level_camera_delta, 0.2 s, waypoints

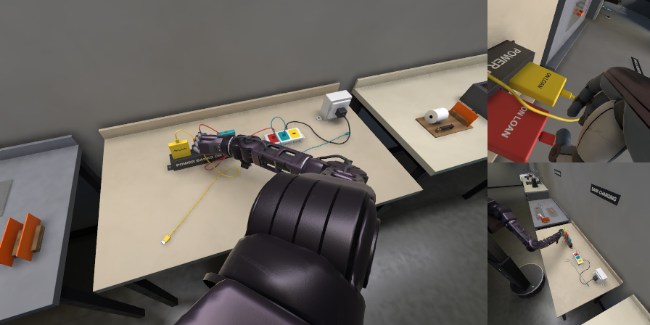R -137 573 530, -41 36 84, -90 -4 -42, 8, tips 15 25 90, 15 54 91, 5 37 63, -8 34 55, -18 33 50. Base. Head -61 53. Camera 718, 0 80 60, 100 0 0

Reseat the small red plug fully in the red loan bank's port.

R490504522500500500501t500500500i500500500m500500500r500500500l501500499 E501500
